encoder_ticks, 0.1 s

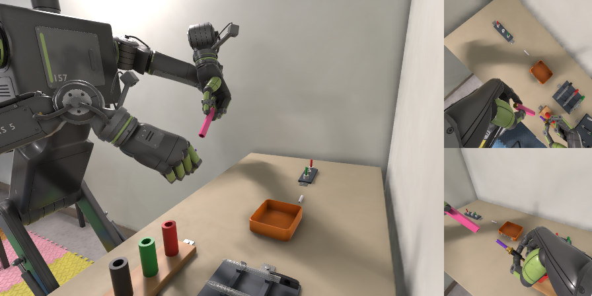R joints 37 38 -46 112 47 -59 57, 479 -54 903, -8 55 -83, 99 14 -1, 0, tips 19 35 107, 19 54 108, 6 45 63, -10 43 56, -22 42 51. L joints 61 41 -52 117 69 -95 145, 461 93 1001, 11 -78 -62, -31 -62 72, 1, tips 16 -35 123, 17 -57 125, 7 -45 63, -10 -43 56, -22 -42 51. Torso joints 417. Base. Camera 786 -435 1087, -47 84 -27, 88 48 -4
2467,2483,1522,3324,2587,1377,2699,0,19,35,107,19,54,108,6,45,63,-10,43,56,-22,42,51,2746,2520,1453,3381,2835,972,3696,1,16,-35,123,17,-57,125,7,-45,63,-10,-43,56,-22,-42,51,417,0,0,2048

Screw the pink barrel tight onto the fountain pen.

2467,2483,1522,3324,2587,1377,2699,0,21,52,98,22,39,96,6,45,63,-11,43,56,-22,42,51,2738,2496,1457,3371,2838,981,3732,0,19,-56,115,20,-36,115,7,-45,63,-10,-43,56,-22,-42,51,417,0,0,2048
